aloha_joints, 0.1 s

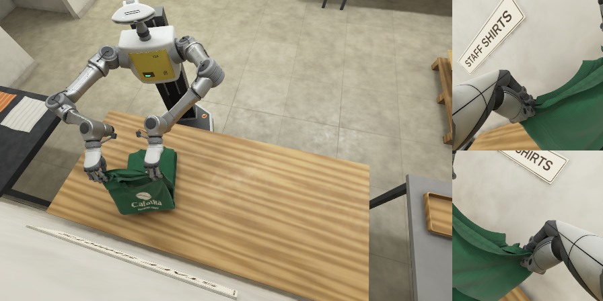R joints 77 52 -65 97 30 -64 72, 827 -168 282, 46 0 -89, 89 2 46, 0, tips 17 39 135, 25 55 136, 8 56 138, -11 52 132. L joints 104 46 -105 93 35 -49 100, 835 65 282, 46 -4 -89, -88 7 -46, 2, tips 16 -38 135, 26 -55 136, 10 -59 139, -11 -51 131. Torso joints 640. Base. Camera 1222 417 1220, -46 -2 -89, 7 100 -6
[1.823, 0.802, -1.838, 1.619, 0.612, -0.856, 1.751, 0.02, 0.016, -0.038, 0.135, 0.026, -0.055, 0.136, 0.010, -0.059, 0.139, -0.011, -0.051, 0.131, 1.337, 0.903, -1.137, 1.693, 0.528, -1.122, 1.259, 0.00, 0.017, 0.039, 0.135, 0.025, 0.055, 0.136, 0.008, 0.056, 0.138, -0.011, 0.052, 0.132, 0.640, 0.000, 0.000, 0.000]

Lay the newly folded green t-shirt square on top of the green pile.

[1.784, 0.828, -1.835, 1.744, 0.490, -0.965, 1.860, 0.00, 0.023, -0.085, 0.110, 0.018, -0.028, 0.122, 0.005, -0.039, 0.128, -0.011, -0.051, 0.131, 1.253, 0.949, -1.128, 1.807, 0.426, -1.114, 1.316, 0.00, 0.022, 0.084, 0.111, 0.019, 0.031, 0.123, 0.005, 0.038, 0.128, -0.011, 0.051, 0.132, 0.640, 0.000, 0.000, 0.000]
